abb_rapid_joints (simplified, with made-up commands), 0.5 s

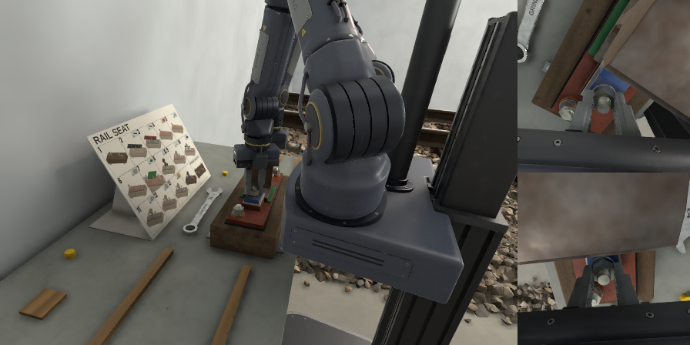R joints 4 41 6 132 -77 24 -23, 319 -179 138, 0 0 -100, 99 15 0, 23. L joints -56 59 -19 121 7 16 -14, 291 -18 137, 0 0 -100, -78 -63 0, 23. Torso joints 582. Base. Camera 28 649 514, 32 -85 -42, -92 -39 8
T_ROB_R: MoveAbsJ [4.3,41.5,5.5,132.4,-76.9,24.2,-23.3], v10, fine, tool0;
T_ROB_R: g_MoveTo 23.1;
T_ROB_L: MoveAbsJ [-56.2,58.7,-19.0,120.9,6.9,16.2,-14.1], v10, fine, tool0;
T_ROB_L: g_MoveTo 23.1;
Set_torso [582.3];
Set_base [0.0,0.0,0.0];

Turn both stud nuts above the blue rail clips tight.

T_ROB_R: MoveAbsJ [1.2,41.4,2.0,132.4,-75.2,22.0,-2.8], v30, fine, tool0;
T_ROB_R: g_MoveTo 38.1;
T_ROB_L: MoveAbsJ [-50.5,57.3,-12.5,121.1,-14.9,16.0,-40.1], v60, fine, tool0;
T_ROB_L: g_MoveTo 0.2;
Set_base [-0.1,-0.2,0.0];
